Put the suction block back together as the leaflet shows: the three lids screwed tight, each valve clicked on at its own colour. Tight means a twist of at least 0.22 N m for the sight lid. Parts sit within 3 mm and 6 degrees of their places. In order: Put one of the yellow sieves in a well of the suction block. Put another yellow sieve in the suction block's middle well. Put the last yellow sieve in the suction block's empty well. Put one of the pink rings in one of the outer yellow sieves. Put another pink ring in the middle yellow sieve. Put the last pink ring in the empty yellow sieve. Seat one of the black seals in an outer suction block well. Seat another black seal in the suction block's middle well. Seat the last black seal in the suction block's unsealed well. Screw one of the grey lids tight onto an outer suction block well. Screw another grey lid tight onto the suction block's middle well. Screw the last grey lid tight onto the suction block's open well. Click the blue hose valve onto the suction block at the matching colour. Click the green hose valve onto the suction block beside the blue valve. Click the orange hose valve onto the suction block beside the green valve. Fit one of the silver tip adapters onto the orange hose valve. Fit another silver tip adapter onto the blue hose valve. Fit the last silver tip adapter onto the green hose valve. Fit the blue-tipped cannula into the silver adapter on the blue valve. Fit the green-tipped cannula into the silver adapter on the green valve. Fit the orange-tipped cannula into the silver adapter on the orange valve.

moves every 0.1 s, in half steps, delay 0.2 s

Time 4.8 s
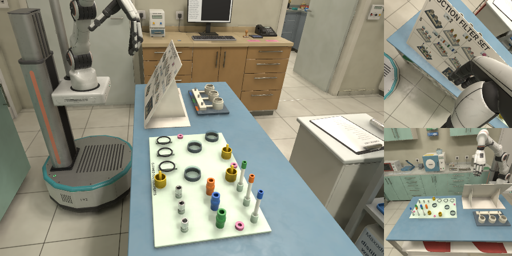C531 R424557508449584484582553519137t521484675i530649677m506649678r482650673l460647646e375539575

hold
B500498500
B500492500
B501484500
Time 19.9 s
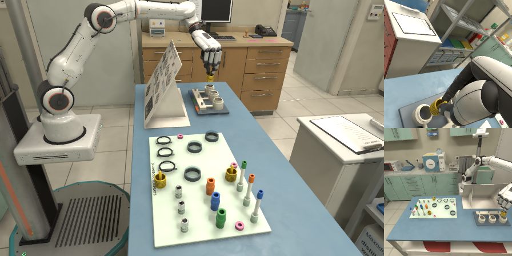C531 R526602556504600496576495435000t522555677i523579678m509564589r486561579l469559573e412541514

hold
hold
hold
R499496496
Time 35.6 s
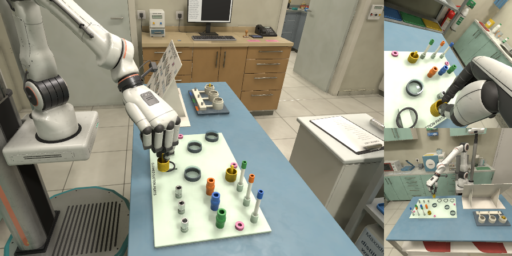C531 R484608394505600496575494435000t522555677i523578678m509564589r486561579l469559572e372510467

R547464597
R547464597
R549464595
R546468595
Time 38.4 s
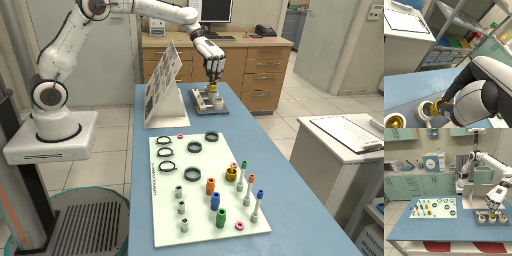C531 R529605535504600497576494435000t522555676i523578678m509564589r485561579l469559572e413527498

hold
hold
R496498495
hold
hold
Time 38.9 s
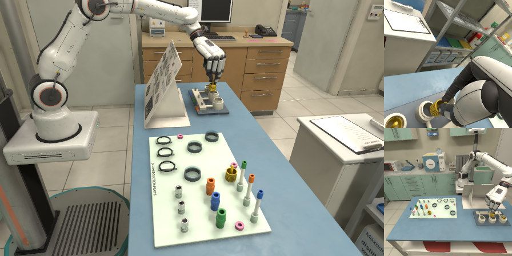C531 R529605535505600497576495436000t522555676i523578678m509564589r485561579l469559572e413527497

hold
R502500503
R507504507
R510508510
R507508510498500501500
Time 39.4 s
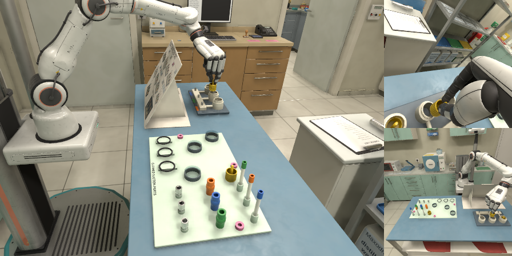C531 R529605535505600497576495435000t522555676i523578678m509564589r485561579l469559572e413527497

R504506505
R500506500
R500508497502500499500
R499510498
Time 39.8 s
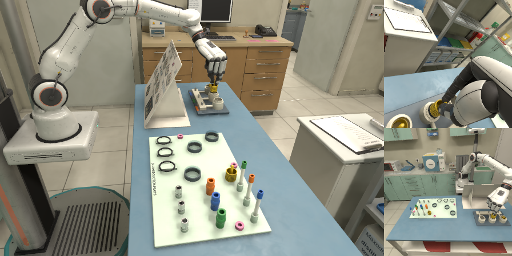C531 R531608537504600496576495435000t522555676i523578678m509564589r485561579l469559572e415530500

hold
R498500497
R498498497
hold
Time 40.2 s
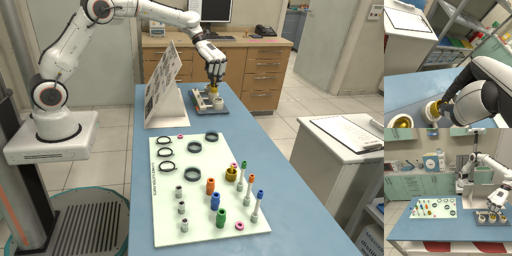C531 R531609537504600497576495435000t522555676i523578678m509564589r485561579l469559572e416530500

hold
R499506498
R499516498
R498528497
R498532497
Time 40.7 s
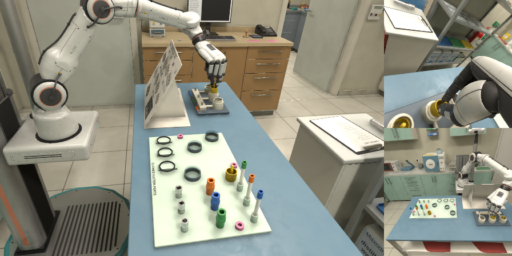C531 R531611537504600497576495435000t522555676i523578678m509564589r485561579l469559572e416530500

R498530497
R499520498
R499508498
hold
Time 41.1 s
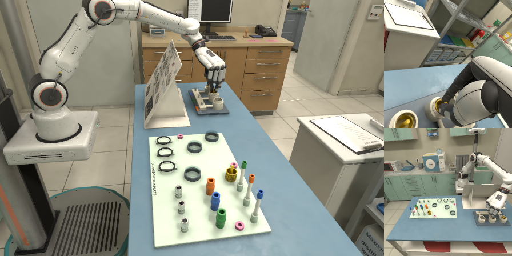C531 R531618537504600497576495435000t522555676i523578678m509564589r485561579l469559572e417531500

hold
Rt501505498i501494498
Rt499500500i500499500
Rt500499500i500501500
Rt500498500i499502500
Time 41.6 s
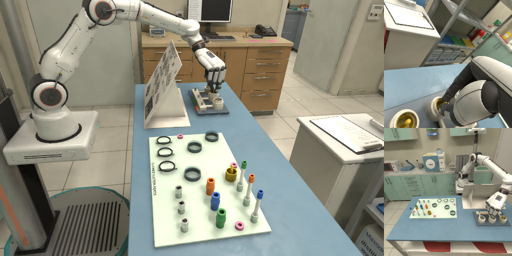C531 R531618537504600497576495435000t522555676i523579678m509564589r485561579l469559572e417531500

Rt501497500i500503500
Rt501496500i500503500
Rt501491501i499509500m500498506r500498505l501498503
R499500498t500489501i498510500m500499506l501497505
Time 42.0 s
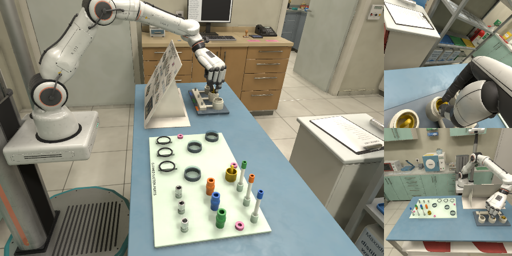C531 R531618537504600497576495435000t521554676i523580678m509564589r485561579l469559572e417531500

Rt500488501i498511500m500498511r500497510l501497508
Rt500487502m500500506r500499506l500499505
R497496500t500487502i498506501m499501506r500500505l500500504
R496484501t501488503i500498501m499500503r500500503l501500502
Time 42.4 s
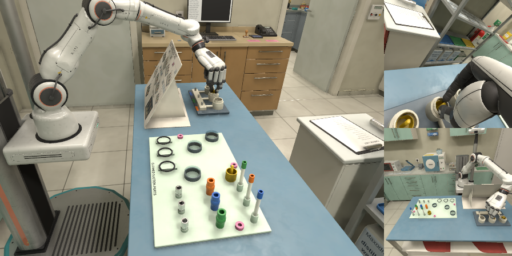C531 R531618537504600497576494435002t521551675i523586677m509563596r486559585l469556578e417531500

R495464496500502500500t501488503i500496500m499500503r500500503l501500502
R498440487500508500500t500499501m500500503r500500503l501500502
R501444460500516500500t500506500m500500503r500499502l500500502
R504472423500522500500t500507499i500499500r500499502
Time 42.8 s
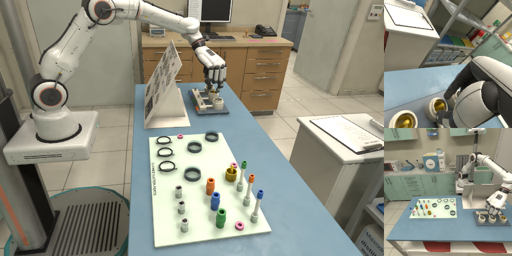C531 R531615537504600497576495435016t522539677i522589678m509562602r486558591l470556582e416530500

R505494398500524500500t500505499m500499502l500499501
R503498387500526500500
R502498390498526501500l501500501
R503498392498526501500
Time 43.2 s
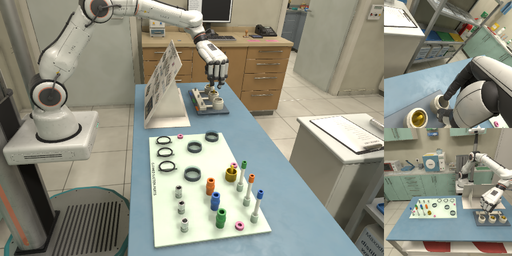C531 R532608523504600496566495425009t522545677i522587678m509562605r486557594l469556584e415528495

R504498389498528501500
R502498390498528501500
R502498390497526500500
R502498390497526500500
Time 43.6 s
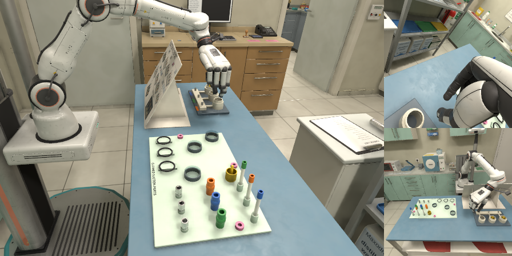C531 R532608500503600496550495413008t522546677i522587678m509561606r486557594l470556585e416526488

R503498392497526500500
R505498390497526500500
R503500392498526501500
R503500392498526501500
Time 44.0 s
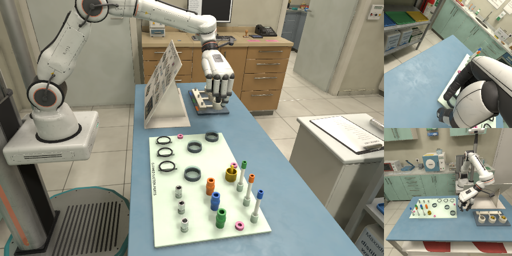C531 R533607477502600495532495405008t522545677i522587678m509561606r486557594l470556585e418526482

R502502393497526500500
R502504393497526500500
R503504394497526500500
R503506392498526501500
